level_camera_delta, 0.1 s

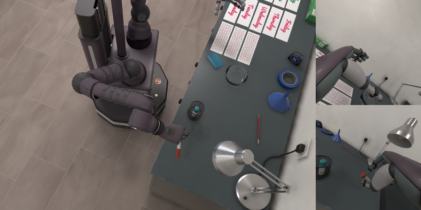R 168 1238 365, 34 94 5, 91 -31 -28, 1, tips 15 29 139, 15 54 140, 7 36 66, -9 37 57, -23 35 52. L 432 1171 1015, 15 1 -99, -95 30 -14, 114, tips 15 24 137, 21 -109 141, 4 -109 141, -13 -110 136, -28 -111 118. Camera 2271, 5 92 38, 100 -6 0

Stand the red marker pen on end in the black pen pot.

R518481530519514492499t501518495i503483493m500500501r500500500l500500500 L500500500
